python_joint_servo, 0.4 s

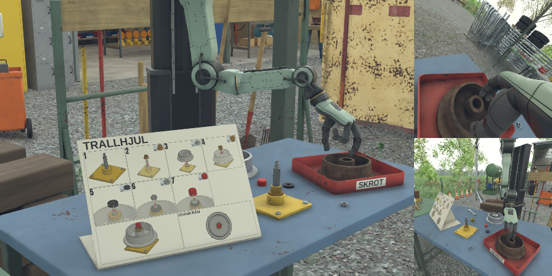R joints -52 2 97 -5 -62 9, 400 407 102, 0 0 -100, 72 69 0, 65, tips 20 14 149, 31 98 150, 8 98 150, -13 48 79. Torso joints 827. Base. Camera 2029 -529 614, -93 27 -25, 28 96 0
arm.servo_j([-0.901, 0.028, 1.696, -0.094, -1.080, 0.155])
arm.gripper.move(0.065)
arm.move_thumb(0.020, 0.014, 0.149)
arm.move_index(0.031, 0.098, 0.150)
arm.move_middle(0.008, 0.098, 0.150)
arm.move_ring(-0.013, 0.048, 0.079)
torso.move(0.827)
base.move(0.000, 0.000, 0.000)

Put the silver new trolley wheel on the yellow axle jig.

arm.servo_j([-1.054, -0.106, 1.851, -0.447, -1.272, 0.781])
arm.gripper.move(0.064)
arm.move_middle(0.008, 0.097, 0.150)
arm.move_ring(-0.013, 0.048, 0.080)
